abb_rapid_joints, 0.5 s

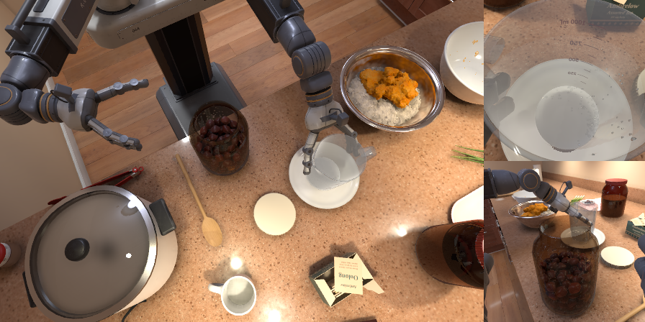R joints 38 92 55 80 -99 0, 542 -249 258, 47 86 -18, 88 -48 1, 126, tips 0 -75 146, 12 74 147, -12 74 147. L joints -4 89 156 2 -40 88, 810 119 114, 75 -6 -66, -8 -100 0, 114, tips 0 76 144, 12 -56 150, -12 -53 147. Torso joints 689. Camera 907 -176 749, -30 13 -94, 49 87 -3
T_ROB_R: MoveAbsJ [37.6,91.6,54.9,79.8,-99.1,-0.4], vmax, fine, tool0;
T_ROB_R: g_MoveTo 126.1;
T_ROB_R: Set_thumb [0.0,-74.9,145.6];
T_ROB_R: Set_index [11.5,73.7,146.7];
T_ROB_R: Set_middle [-11.5,73.7,146.7];
T_ROB_L: MoveAbsJ [-3.5,88.6,156.0,1.6,-39.5,88.1], vmax, fine, tool0;
T_ROB_L: g_MoveTo 114.1;
T_ROB_L: Set_thumb [0.0,76.5,144.2];
T_ROB_L: Set_index [11.5,-56.2,150.3];
T_ROB_L: Set_middle [-11.5,-53.2,147.1];
Set_torso [689.3];

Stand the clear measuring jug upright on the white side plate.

T_ROB_R: Set_index [11.5,73.6,146.8];
T_ROB_R: Set_middle [-11.5,73.6,146.8];
T_ROB_L: MoveAbsJ [-3.4,87.5,157.5,1.8,-38.4,87.9], vmax, fine, tool0;
T_ROB_L: g_MoveTo 99.3;
T_ROB_L: Set_thumb [0.0,52.7,151.0];
T_ROB_L: Set_index [11.5,-41.9,151.6];
T_ROB_L: Set_middle [-11.5,-22.9,144.7];
